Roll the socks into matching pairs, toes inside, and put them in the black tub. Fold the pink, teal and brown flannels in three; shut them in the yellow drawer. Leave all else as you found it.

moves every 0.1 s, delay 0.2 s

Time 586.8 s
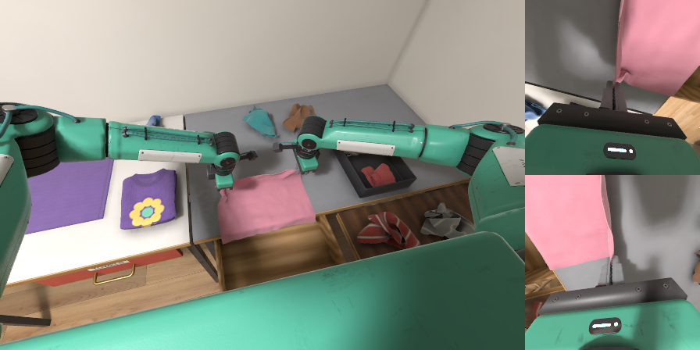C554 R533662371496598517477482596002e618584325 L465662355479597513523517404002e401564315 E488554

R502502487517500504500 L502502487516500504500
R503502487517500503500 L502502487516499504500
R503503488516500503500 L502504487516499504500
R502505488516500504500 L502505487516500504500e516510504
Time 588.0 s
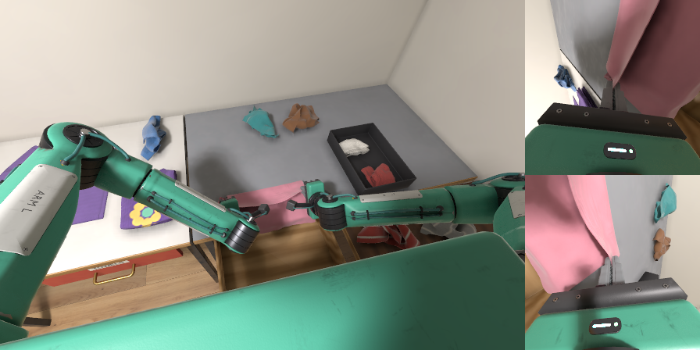C554 R536669357482564575485423562002e631598304 L469669340466563570515577438002e415578318 E488554

R500505496503500500500 L500505495503500501500
L500501497
R499499498
hold
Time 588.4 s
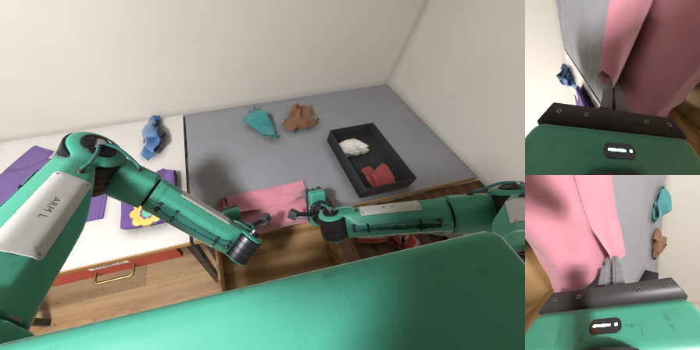C554 R537672355481559579486419557002e631601302 L469672338465558574514581443002e418582317 E488554

R500499499500500500510 L499499500500500500510
R499498501500500500507 L499498501500501499506
R499497502500500500508 L498497503500502498512e489501497
R498496502 L498497502501503498500e485504495
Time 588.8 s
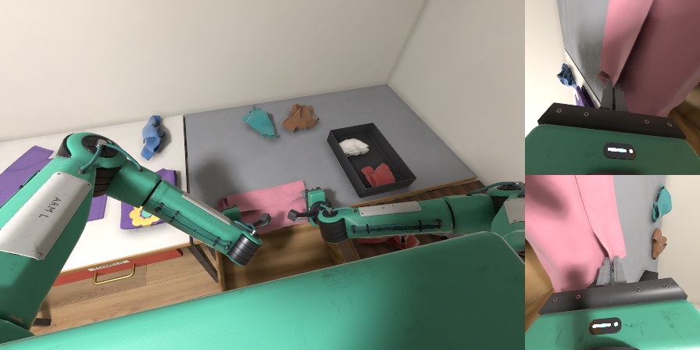C554 R537672354481559579486419557012e631601302 L469672338465558574513581443002e418582317 E488554

R499496500500500500503 L498497500501503498515
R500495497501500500500 L500495497e494501498
R501494495502500500504 L500494495501500500504
R502494491 L501494491502500500500
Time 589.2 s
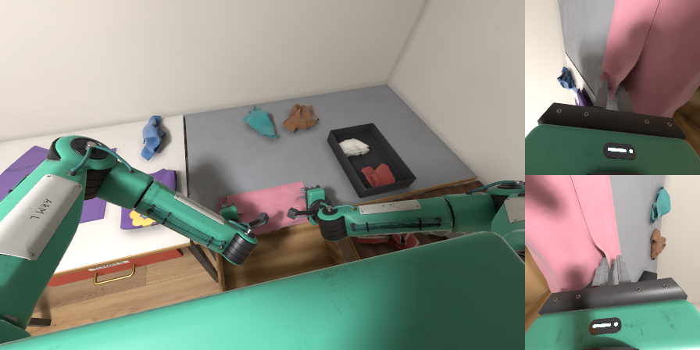C554 R537671355481559579486419557017e632601302 L469671339469558575514581443017e414583316 E488554

R502494487501500501503e503497498 L502494487502500500503
R503493483502500501500 L503493483502500501500
R503492483 L503493482
R502495488 L502495488501500500500
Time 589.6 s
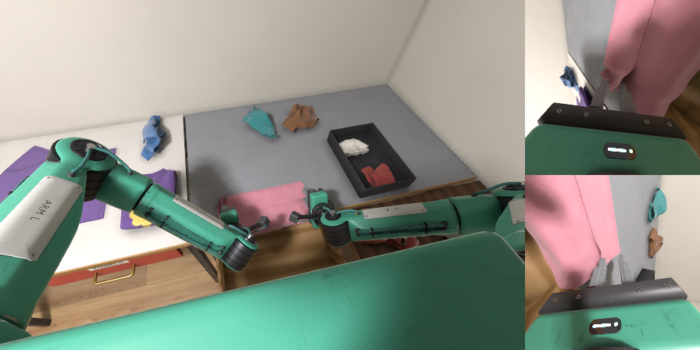C554 R537669352480557580487418556024e633600301 L470669336470557576514582444024e414584316 E488554

hold
hold
hold
hold
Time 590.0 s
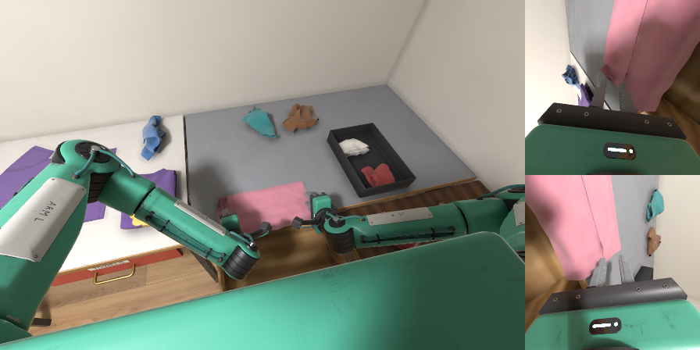C554 R538667348480556580487417555024e634599300 L471667332469556577513583446024e415585316 E488554

hold
R503497484501500500509 L501498483501502499509
R506496470502500500517 L501496468502504498517e502507498
R506496465502500500500 L501496464503504498500e503509498
R505497469502500500509 L501497469503504497509e503508498
